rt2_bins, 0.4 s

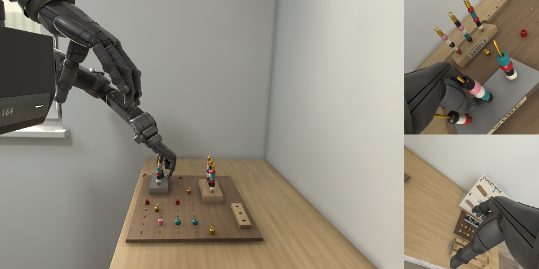R 434 -308 378, 0 0 -100, 100 0 0, 81, tips 13 -10 103, 18 89 104, 3 90 105, -11 90 102, -24 88 86. L 394 356 48, -3 -8 -100, -100 0 3, 2, tips 12 -29 104, 13 -50 106, 6 -37 58, -8 -33 52, -18 -33 47. Base. Camera 608 -710 416, -8 98 -20, 100 9 3

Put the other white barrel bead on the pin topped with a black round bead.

0 128 128 128 128 128 128 0 128 128 128 128 128 128 128 128 128 128 128 128 128 128 128 128 128 143 128 128 128 255 128 128 128 128 128 128 128 128 128 128 127 127 128 128 128 128 128 128
